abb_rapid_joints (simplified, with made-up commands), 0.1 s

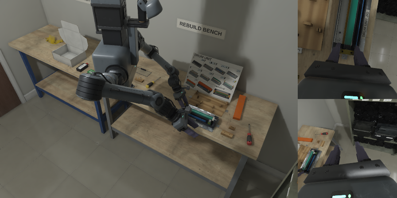R joints 3 128 -12 137 -23 -19 -42, 482 -379 423, 77 0 -64, 1 -100 0, 49. L joints 13 48 -46 115 -37 -49 -106, 430 174 70, 47 -21 -86, -41 -91 0, 43. Torso joints 579. Base. Camera 402 -1153 1316, -14 73 -67, 99 17 -2
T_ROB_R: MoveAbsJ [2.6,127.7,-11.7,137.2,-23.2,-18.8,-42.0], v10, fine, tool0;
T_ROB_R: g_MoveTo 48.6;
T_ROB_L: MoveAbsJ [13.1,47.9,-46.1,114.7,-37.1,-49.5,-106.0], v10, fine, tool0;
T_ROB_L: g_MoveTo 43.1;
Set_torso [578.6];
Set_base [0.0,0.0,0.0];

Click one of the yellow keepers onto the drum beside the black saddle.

T_ROB_R: MoveAbsJ [3.0,127.9,-11.9,137.1,-23.3,-18.5,-42.0], v20, fine, tool0;
T_ROB_L: MoveAbsJ [12.8,47.4,-47.2,113.0,-34.2,-48.9,-108.4], v80, fine, tool0;
T_ROB_L: g_MoveTo 33.6;
Set_torso [577.7];
Set_base [0.0,0.1,0.0];
